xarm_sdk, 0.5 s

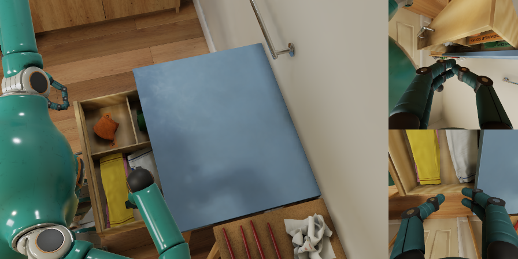R 332 -110 820, 1 0 -100, 100 1 1, 32, tips 0 -25 145, 12 24 146, -12 24 147. L 135 310 802, 57 -74 -35, 79 61 0, 0, tips 0 5 144, 12 -3 146, -12 -4 146. Base. Camera 324 -467 2180, 15 38 -91, 96 -26 5
right.set_servo_cartesian([332.2, -109.9, 820.5, 179.5, 0.3, 90.4])
right.set_gripper_position(213)
right.move_thumb(0.0, -24.8, 145.3)
right.move_index(11.5, 23.9, 146.3)
right.move_middle(-11.5, 23.8, 146.5)
left.set_servo_cartesian([135.5, 310.4, 802.0, -179.2, 69.3, 128.5])
left.set_gripper_position(0)
left.move_thumb(0.0, 5.3, 144.1)
left.move_index(11.5, -3.0, 146.0)
left.move_middle(-11.5, -3.6, 146.0)
base.move(0.0, 0.0, 0.0)

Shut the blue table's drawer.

right.set_servo_cartesian([332.4, -109.8, 821.2, 179.4, 0.3, 90.4])
right.set_gripper_position(215)
right.move_thumb(0.0, -25.6, 144.8)
right.move_index(11.5, 24.7, 146.1)
right.move_middle(-11.5, 24.7, 146.4)
left.set_servo_cartesian([98.6, 291.1, 743.8, -179.9, 70.0, 147.9])
left.move_thumb(0.0, 5.0, 143.5)
left.move_index(11.5, -2.6, 145.6)
left.move_middle(-11.5, -3.0, 145.9)
